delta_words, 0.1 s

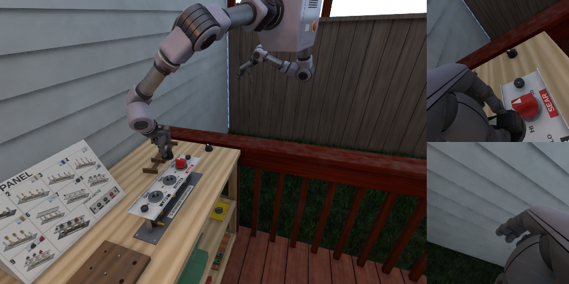R 207 400 1602, 0 100 0, -81 0 59, 96, tips 15 -12 123, 26 105 124, 5 106 125, -16 106 122, -40 102 103. L -209 464 753, 5 100 -3, -15 -2 -99, 4, tips 13 -33 124, 21 -59 126, 5 -45 63, -12 -42 56, -28 -39 51. Base. Camera 686, -2 49 87, 100 4 0

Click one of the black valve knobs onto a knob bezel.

R right 0 tipaway 0t500500500 L left 16 down 9 near 24 tipaway 1 ccw 2 tipleft 2 close 4t506478492i498521491m500500500r500500500l500501501 B500500500
